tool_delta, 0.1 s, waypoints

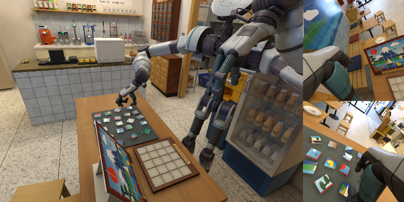R -151 571 984, 1 100 0, -98 1 -22, 29, tips 24 24 134, 25 92 135, 8 54 93. L 220 162 421, 0 100 0, 75 0 66, 119, tips 22 14 152, 30 -130 154, 6 -130 154. Base. Camera 666, 2 47 88, 100 -5 0

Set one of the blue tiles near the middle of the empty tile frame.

R494498551500500503501t500500499i500500500m500500500 L500500500500500500500 B500500500
